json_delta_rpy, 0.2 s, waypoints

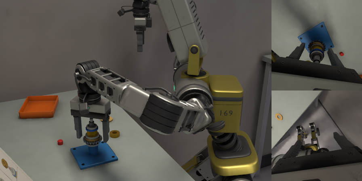R 250 -220 230, 0 0 -100, 0 -100 0, 110. L 369 275 71, 0 0 -100, 97 -23 0, 78. Base. Camera 159 1212 607, 7 -92 -38, -100 -8 -1

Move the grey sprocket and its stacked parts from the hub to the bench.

{"right": {"position": {"x": 0.0, "y": 0.0, "z": -0.1}}, "left": {"position": {"x": 0.0, "y": 0.0, "z": -0.1}, "grip": 0.34}, "base": {"forward": 0.0, "left": -0.1, "turn_left": 0.0}}
